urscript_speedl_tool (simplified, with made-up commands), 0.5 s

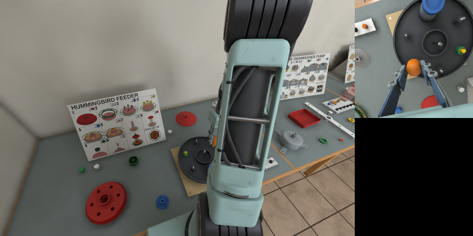R 185 603 456, -1 100 -1, -94 -1 -33, 38. Base. Camera 727, 0 71 70, 100 0 0

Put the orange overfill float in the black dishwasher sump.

speedl(in_tool([-0.001, 0.000, 0.022, 0.00, 0.00, 0.00]), a=5)
rq_move(255)
set_base([0.000, 0.000, 0.000])
